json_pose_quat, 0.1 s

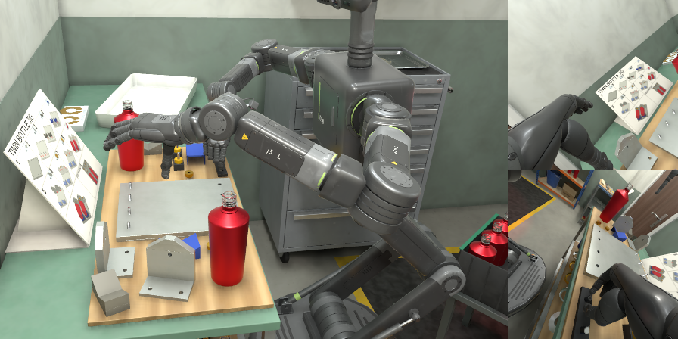R 338 -196 41, 0 0 -100, 26 97 0, 9, tips 15 29 124, 15 64 125, 6 44 74, -10 41 66, -21 39 59. L 569 270 308, 37 -28 -89, -80 40 -46, 96, tips 15 12 123, 21 -106 124, 4 -106 125, -13 -107 122, -28 -104 102. Base. Camera 545 1196 762, -19 -87 -46, -98 19 5
{"right": {"position": [0.338, -0.196, 0.041], "rotation": [0.001, -0.130, -0.991, -0.002], "gripper": 0.009, "thumb": [0.015, 0.029, 0.124], "index": [0.015, 0.064, 0.125], "middle": [0.006, 0.044, 0.074], "ring": [-0.010, 0.041, 0.066], "little": [-0.021, 0.039, 0.059]}, "left": {"position": [0.569, 0.270, 0.308], "rotation": [0.086, -0.502, 0.831, -0.222], "gripper": 0.096, "thumb": [0.015, 0.012, 0.123], "index": [0.021, -0.106, 0.124], "middle": [0.004, -0.106, 0.125], "ring": [-0.013, -0.107, 0.122], "little": [-0.028, -0.104, 0.102]}, "base": [0.000, 0.000, 0.000]}

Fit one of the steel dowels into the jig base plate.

{"right": {"gripper": 0.007, "thumb": [0.015, 0.032, 0.124], "index": [0.015, 0.062, 0.125], "little": [-0.022, 0.040, 0.059]}}
